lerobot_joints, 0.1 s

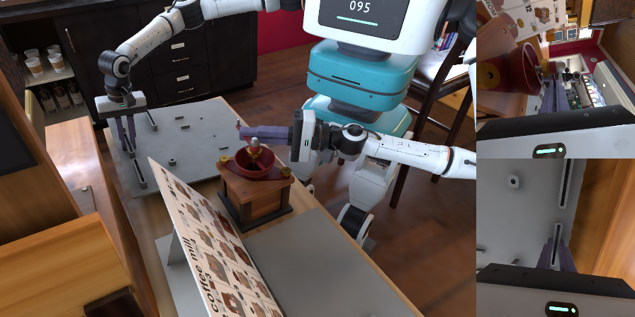R joints 74 54 -83 61 -99 75 -57, 565 -476 850, 11 -5 -99, 90 -42 12, 17. L joints 33 31 -73 113 -37 -14 -13, 440 -119 979, 52 -86 -1, 0 -1 100, 4. Torso joints 386. Base. Camera 932 274 1455, -57 -48 -66, -63 78 -3
{"right_j1.pos": 74.3, "right_j2.pos": 54.1, "right_j3.pos": -83.1, "right_j4.pos": 61.5, "right_j5.pos": -99.0, "right_j6.pos": 74.8, "right_j7.pos": -57.1, "right_grip.pos": 13, "left_j1.pos": 32.9, "left_j2.pos": 31.3, "left_j3.pos": -72.5, "left_j4.pos": 113.1, "left_j5.pos": -36.5, "left_j6.pos": -14.1, "left_j7.pos": -13.4, "left_grip.pos": 3, "t1.pos": 385.8, "forward.pos": 0.0, "left.pos": 0.0, "turn_left.pos": 0.0}

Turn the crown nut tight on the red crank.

{"right_j1.pos": 73.9, "right_j2.pos": 52.1, "right_j3.pos": -82.8, "right_j4.pos": 57.2, "right_j5.pos": -97.6, "right_j6.pos": 75.5, "right_j7.pos": -58.7, "right_grip.pos": 0, "left_j1.pos": 32.9, "left_j2.pos": 31.4, "left_j3.pos": -72.6, "left_j4.pos": 113.3, "left_j5.pos": -36.5, "left_j6.pos": -14.2, "left_j7.pos": -13.5, "left_grip.pos": 0, "t1.pos": 386.0, "forward.pos": 0.0, "left.pos": -0.1, "turn_left.pos": 0.0}
